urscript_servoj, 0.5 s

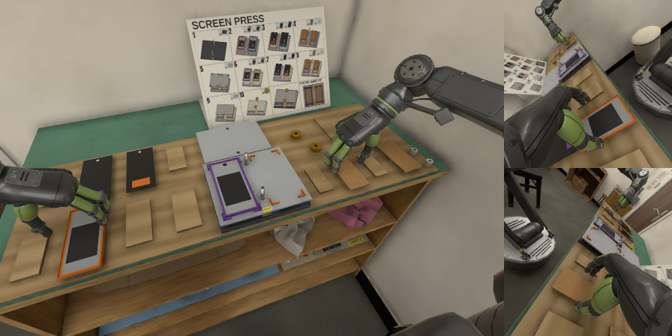R joints 89 74 -92 83 128 -83 -85, 424 -384 44, -1 1 -100, -1 100 1, 62, tips 15 8 125, 23 85 126, 6 85 125, -10 41 66, -21 39 60. L joints 81 60 -77 101 116 -72 -53, 434 205 65, 0 -1 -100, 0 100 -1, 79, tips 15 0 124, 24 -94 125, 7 -94 125, -10 -41 66, -21 -39 60. Torso joints 296. Base. Head -19 46. Camera 97 -26 466, 66 -23 -72, -32 -95 0
servoj([1.5550, 1.2858, -1.6010, 1.4456, 2.2288, -1.4454, -1.4753]) # right
rq_move(91) # right
set_thumb([0.015, 0.008, 0.125]) # right
set_index([0.023, 0.085, 0.126]) # right
set_middle([0.006, 0.085, 0.125]) # right
set_ring([-0.010, 0.041, 0.066]) # right
set_little([-0.021, 0.039, 0.060]) # right
servoj([1.4139, 1.0508, -1.3430, 1.7681, 2.0189, -1.2550, -0.9221]) # left
rq_move(44) # left
set_thumb([0.015, 0.000, 0.124]) # left
set_index([0.024, -0.094, 0.125]) # left
set_middle([0.007, -0.094, 0.125]) # left
set_ring([-0.010, -0.041, 0.066]) # left
set_little([-0.021, -0.039, 0.060]) # left
set_torso([0.296])
set_base([0.000, 0.000, 0.0000])
set_head([-0.3297, 0.8016])

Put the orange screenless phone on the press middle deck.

servoj([1.5541, 1.2859, -1.6015, 1.4460, 2.2285, -1.4437, -1.4762]) # right
set_thumb([0.015, 0.009, 0.125]) # right
servoj([1.3783, 1.0583, -1.3530, 1.7625, 2.0045, -1.2296, -0.9531]) # left
set_thumb([0.015, 0.001, 0.124]) # left
